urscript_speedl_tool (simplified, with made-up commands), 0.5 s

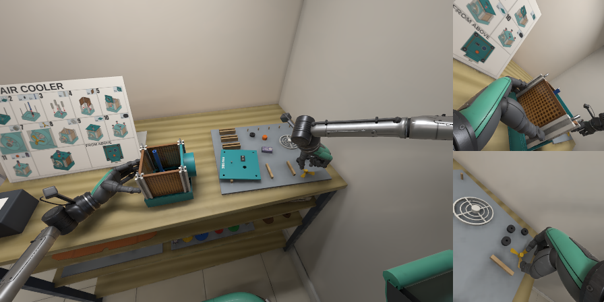R 302 491 427, -1 100 -1, 94 1 33, 13, tips 15 27 124, 15 67 126, 6 44 74, -10 40 66, -22 39 60. L -273 464 356, 98 0 22, 22 0 -98, 96, tips 15 13 122, 21 -107 124, 4 -108 124, -13 -108 121, -28 -105 102. Base. Head -14 41. Camera 548, 1 70 71, 100 -1 0

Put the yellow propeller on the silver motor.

right: speedl(in_tool([0.001, 0.013, 0.015, -0.01, 0.00, 0.00]), a=5)
right: rq_move(221)
right: set_thumb([0.000, 0.000, 0.000])
right: set_index([0.000, 0.000, 0.000])
right: set_middle([0.000, 0.000, 0.000])
right: set_ring([0.000, 0.000, 0.000])
right: set_little([0.000, 0.000, 0.000])
left: speedl(in_tool([0.000, 0.000, 0.000, 0.00, 0.00, 0.00]), a=5)
left: rq_move(0)
left: set_thumb([0.000, 0.000, 0.000])
left: set_index([0.000, 0.000, 0.000])
left: set_middle([0.000, 0.000, 0.000])
left: set_ring([0.000, 0.000, 0.000])
left: set_little([0.000, 0.000, 0.000])
set_base([0.000, 0.000, 0.000])
set_head([0.00, 0.00])
